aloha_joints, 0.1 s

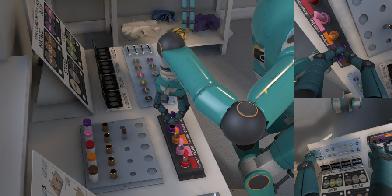R joints 137 55 -65 114 118 -100 4, 385 -49 256, 0 0 -100, 0 100 0, 126, tips 0 -75 146, 12 74 147, -12 74 147. L joints 87 75 -47 122 -90 99 48, 439 224 64, -4 1 -100, 94 -33 -4, 1, tips 0 9 145, 12 -5 146, -12 -14 146. Torso joints 315. Camera 518 1133 816, -1 -80 -60, -100 1 0
[1.525, 1.303, -0.813, 2.138, -1.568, 1.729, 0.841, 0.01, 0.000, 0.009, 0.145, 0.012, -0.005, 0.146, -0.012, -0.014, 0.146, 2.396, 0.962, -1.137, 1.993, 2.051, -1.748, 0.076, 1.00, 0.000, -0.075, 0.146, 0.012, 0.074, 0.147, -0.012, 0.074, 0.147, 0.315]

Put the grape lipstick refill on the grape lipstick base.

[1.518, 1.299, -0.817, 2.138, -1.572, 1.723, 0.841, 0.00, 0.000, 0.005, 0.143, 0.012, -0.004, 0.146, -0.012, -0.009, 0.145, 2.396, 0.962, -1.137, 1.993, 2.051, -1.748, 0.076, 1.00, 0.000, -0.075, 0.146, 0.012, 0.074, 0.147, -0.012, 0.074, 0.147, 0.315]
